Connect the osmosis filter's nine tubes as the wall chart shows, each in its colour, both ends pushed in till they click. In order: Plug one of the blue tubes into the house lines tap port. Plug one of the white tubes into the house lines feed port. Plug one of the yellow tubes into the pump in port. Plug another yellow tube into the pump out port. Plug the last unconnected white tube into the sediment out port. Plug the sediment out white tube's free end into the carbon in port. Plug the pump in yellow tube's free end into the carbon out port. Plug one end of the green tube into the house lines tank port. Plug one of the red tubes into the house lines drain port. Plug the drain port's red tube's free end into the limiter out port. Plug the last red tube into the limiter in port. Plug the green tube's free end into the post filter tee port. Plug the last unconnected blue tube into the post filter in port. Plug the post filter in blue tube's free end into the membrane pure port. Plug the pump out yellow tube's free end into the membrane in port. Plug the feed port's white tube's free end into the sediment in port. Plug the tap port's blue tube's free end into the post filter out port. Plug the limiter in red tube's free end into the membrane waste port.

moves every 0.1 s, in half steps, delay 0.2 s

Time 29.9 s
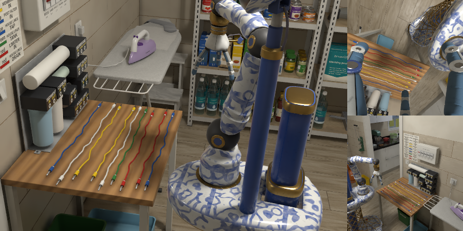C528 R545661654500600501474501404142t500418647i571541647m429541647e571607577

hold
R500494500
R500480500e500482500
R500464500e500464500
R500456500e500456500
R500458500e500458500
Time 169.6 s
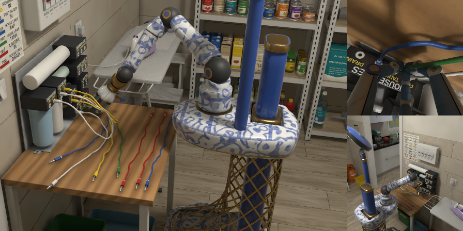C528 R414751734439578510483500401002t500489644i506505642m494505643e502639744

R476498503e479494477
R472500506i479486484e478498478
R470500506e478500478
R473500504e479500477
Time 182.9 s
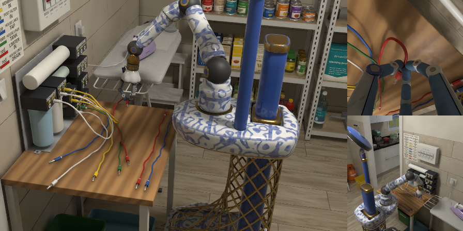C528 R453742746487598489599512488003t500487646i508505645m497505642e522625747

R487498506498538499500e494502498
R488498507498536499500i491495495e494504501
R488500507498536499500
R487500506499538497500
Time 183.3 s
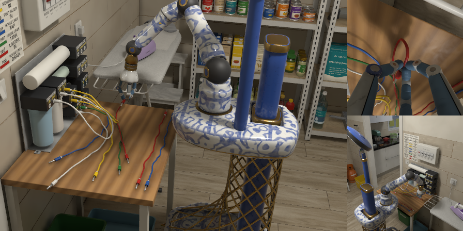C528 R450742748485598491591510460003t500487646i508505645m497505642e520625747

R485500504499536497500t500510495i490494494m504495498e489504498
R484500506498536499500t500512494i487492492m507493496
R486500507498538499500t500511494i489494493m505495497
R485502504498536499500t500511495i490494494m504495497e488506497
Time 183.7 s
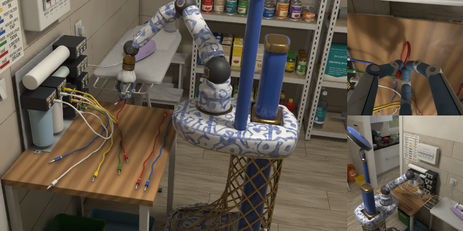C528 R447742749485599494576508436002t500487646i508504645m497504642e517626745

R484502506498536499500t500513494i487493492m506494496e490510501
R484502509498536499500t500511495i489494494m505495497e486504493
R482502505498536499500m504495497
R479502506497538498500t500510495i490494494m503495498e483508496
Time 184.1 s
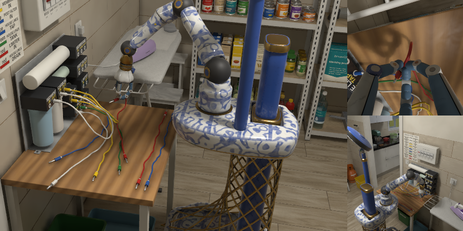C528 R444743751485599496555505417002t500488647i508505645m497505642e514627744

R481504507497536498500t500511494i489494493m505494497e484512499
R480506508498536499500t500510495i490494494m504495498e480510494
R477506506498538499500e476508489
R475508505498536499500t500512494i489494493m505494496e479514496
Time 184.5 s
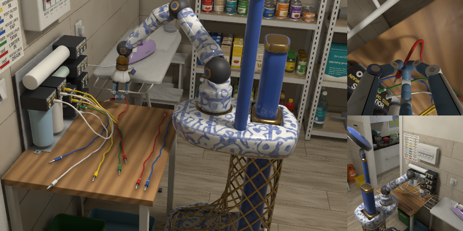C528 R439744752485599498529502404002t500487647i508505645m497504643e510629743

R477508506499536497500t500514493i486492491m507493494e479518498
R474508507499538497500t500512494i488493493m506494496e476518493
R472512506498536499500m505495496
R468514505500530500500t500514493i486492491m507493495
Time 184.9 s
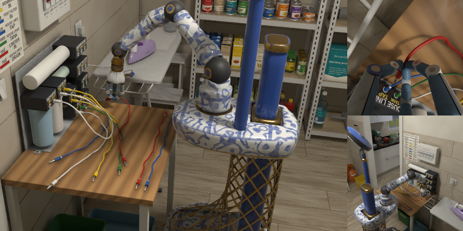C528 R434746754488599500500500400002t500488647i508504645m498504643e505633742

R465516506500526500500t500512494i488493493m505494496e476530501
R465516506500518500500e479534506
R470514506500508500500t500511495i490494494m504495497
R478510504
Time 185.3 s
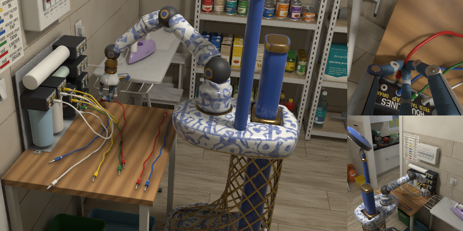C528 R426749755489599502481499402002t500488647i508504646m498504643e499639742

R484506502
R493502500
hold
hold
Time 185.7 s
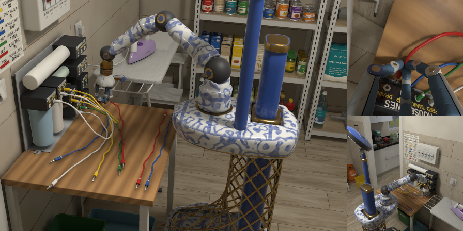C528 R423751755489599502480499402002t500488647i508505646m497504643e496643742

R498498503499506504500t500512494i488493492m506494496
R492498504500512507500t500513493i487492491m507493495
R488496507500516507500i486492491
R484494506500516507500
